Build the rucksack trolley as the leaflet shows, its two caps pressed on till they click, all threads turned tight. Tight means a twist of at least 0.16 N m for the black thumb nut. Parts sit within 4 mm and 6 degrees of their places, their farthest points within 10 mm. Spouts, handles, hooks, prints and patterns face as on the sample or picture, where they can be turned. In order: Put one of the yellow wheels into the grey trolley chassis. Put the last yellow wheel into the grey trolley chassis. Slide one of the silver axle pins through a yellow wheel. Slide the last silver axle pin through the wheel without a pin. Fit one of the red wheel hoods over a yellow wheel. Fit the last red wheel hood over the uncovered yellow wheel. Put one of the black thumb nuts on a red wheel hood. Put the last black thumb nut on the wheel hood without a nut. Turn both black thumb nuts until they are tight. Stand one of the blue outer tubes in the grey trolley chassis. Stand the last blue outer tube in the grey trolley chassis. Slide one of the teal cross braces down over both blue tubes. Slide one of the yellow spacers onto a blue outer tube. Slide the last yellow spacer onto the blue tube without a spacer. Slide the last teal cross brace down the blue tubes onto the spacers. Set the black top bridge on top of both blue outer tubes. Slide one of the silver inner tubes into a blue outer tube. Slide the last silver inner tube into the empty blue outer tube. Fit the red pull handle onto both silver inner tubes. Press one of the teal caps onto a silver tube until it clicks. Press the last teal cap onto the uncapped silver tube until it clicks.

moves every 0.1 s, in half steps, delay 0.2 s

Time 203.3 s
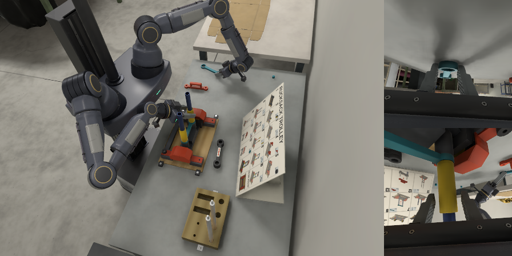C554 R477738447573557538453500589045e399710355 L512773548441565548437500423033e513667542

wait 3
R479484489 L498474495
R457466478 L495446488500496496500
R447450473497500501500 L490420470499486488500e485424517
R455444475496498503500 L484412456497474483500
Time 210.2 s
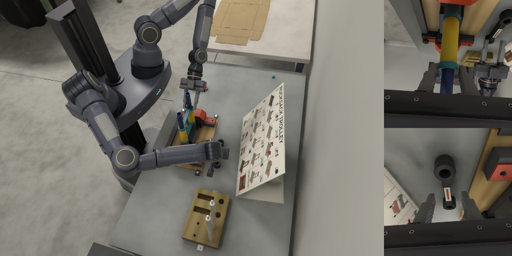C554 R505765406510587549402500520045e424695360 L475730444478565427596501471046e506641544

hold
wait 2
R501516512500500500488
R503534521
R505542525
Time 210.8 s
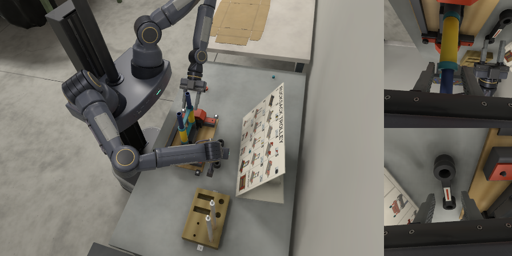C554 R505765406510587549402500520045e425696361 L475730444478565427596501471046e506641544

R504536522
R500522513
hold
R498498499501500498500
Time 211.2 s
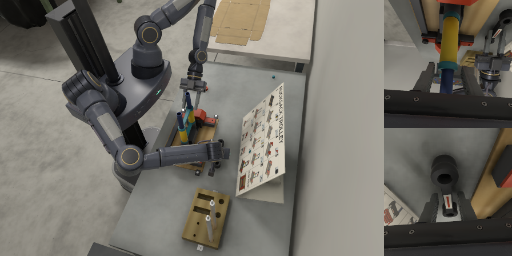C554 R506772410510587549402500520033e427699364 L475730444478565427596501471046e506641544

hold
R500498500
hold
hold
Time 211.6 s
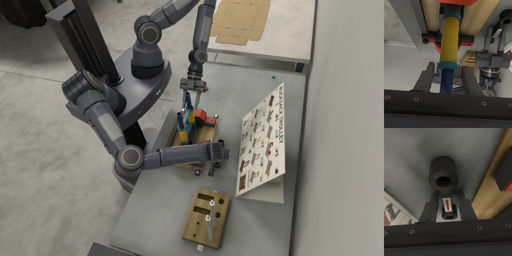C554 R506773411510587549402501520033e427700364 L475730444478565427596501471046e506641544

hold
R497498501500500500467
hold
hold
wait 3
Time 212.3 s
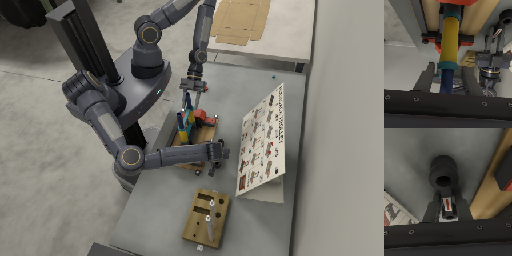C554 R506773411510587549402500520014e427700364 L475730444478565427596501471046e506641544

hold
hold
R497472501 L503482520
R498444504 L510466539
R499414511500502500500 L517460547500502496500
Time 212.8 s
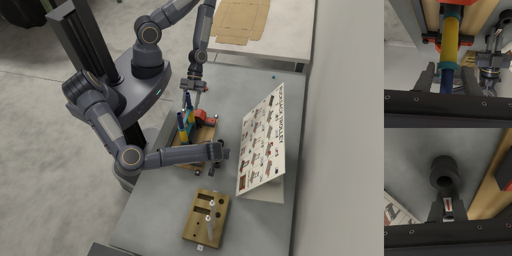C554 R506772411510586549402500520014e427699363 L476729445478565427596501471046e505640545

R498400521 L525470544502506492500
R498390530501504498500 L548490542505512482500
R497392537 L568510543506518476500
R493396539503504499500e502454492 L574530540506522471500
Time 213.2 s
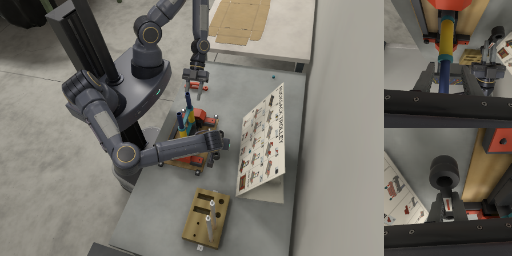C554 R506752414512587549402501522014e426688359 L482723455479567429594495467046e495624548

R491394540502504501500 L572542535507524470500
R484396537502504501500 L570550531509524469500
R475396532500504500500 L568552530508524471500
R460398527500504500500 L565544531508520475500
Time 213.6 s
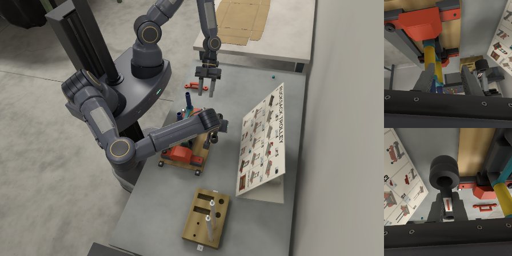C554 R504731422513586549403501525014e427677358 L497731462483574435585478452046e496624545

R445406524500504500500 L553532527506514483500
R429416524502504501500 L533518519
R418432525502504501500e454462476 L510506507500502496500
R406444526e450464479
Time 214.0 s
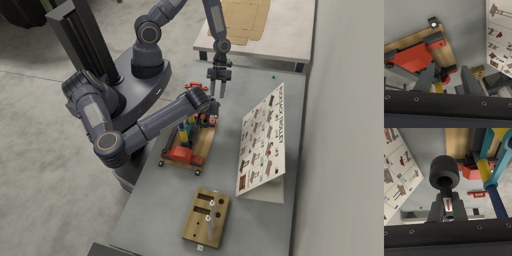C554 R494712428515586548404501528014e421664354 L508738467485579440576470442046e499627543

R404458525499502502500e451466482
R417474523e458476485
R437488517
R466498510502500501500
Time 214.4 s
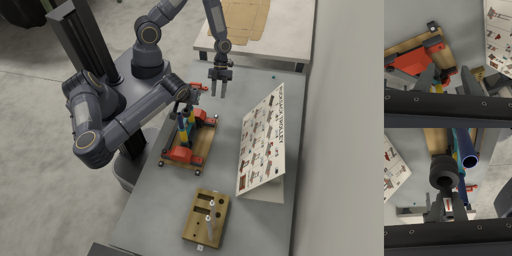C554 R478703432515587548405501530014e413659351 L509738467486579440575469442046e499627543

hold
hold
hold
hold
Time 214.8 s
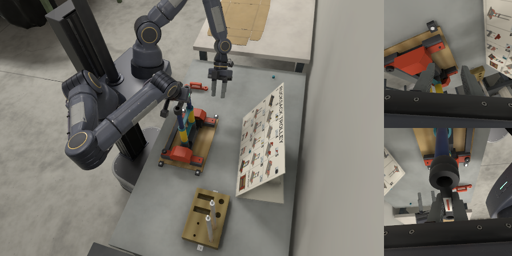C554 R472702434515586548405500530014e409657349 L509738467486579440575469442046e499627543

hold
R498502499
R499506497500498500500
R498510499
R498514499
R497518501
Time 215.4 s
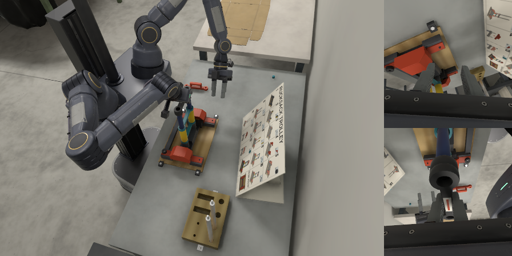C554 R472703434515586548404500529014e409657349 L509738467486579440575469442046e499627543

R497520501500502500500
R497520501
R497520501
R497516501
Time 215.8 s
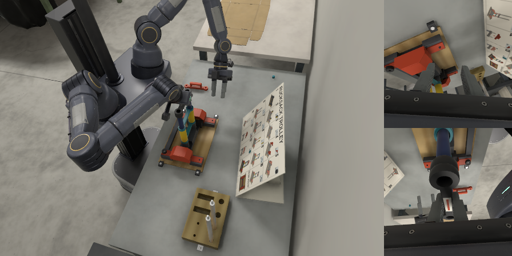C554 R472707434515586548404500530014e409659349 L509738467486579440575469442046e499627543

R497518501
R497520501
R497518501
R497510501
R497502501
